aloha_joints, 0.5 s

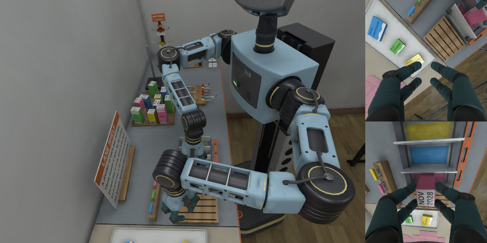R joints 93 -1 -104 94 -98 70 120, 385 115 928, 14 11 -98, -92 39 -9, 30, tips 19 -24 131, 19 23 130, -19 23 130, -19 -24 130. L joints 99 63 -97 101 -86 91 -119, 479 308 1017, 0 0 -100, -92 -40 0, 17, tips 19 16 131, 19 -16 131, -19 -17 131, -19 16 131. Torso joints 725. Base. Camera 490 596 1656, -14 -70 -70, -95 30 -12
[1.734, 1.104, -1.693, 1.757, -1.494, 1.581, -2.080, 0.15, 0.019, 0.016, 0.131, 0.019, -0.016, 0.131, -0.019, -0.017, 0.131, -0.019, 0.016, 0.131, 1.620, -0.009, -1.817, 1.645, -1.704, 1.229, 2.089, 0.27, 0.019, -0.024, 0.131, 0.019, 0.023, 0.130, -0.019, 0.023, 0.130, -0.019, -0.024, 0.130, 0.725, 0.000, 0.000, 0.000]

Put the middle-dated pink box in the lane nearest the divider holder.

[1.734, 1.104, -1.693, 1.757, -1.494, 1.581, -2.080, 0.15, 0.019, 0.016, 0.131, 0.019, -0.017, 0.131, -0.019, -0.016, 0.131, -0.019, 0.016, 0.131, 1.619, -0.009, -1.819, 1.645, -1.705, 1.227, 2.090, 0.36, 0.019, -0.028, 0.131, 0.019, 0.028, 0.131, -0.019, 0.028, 0.130, -0.019, -0.029, 0.131, 0.725, 0.000, 0.000, 0.000]
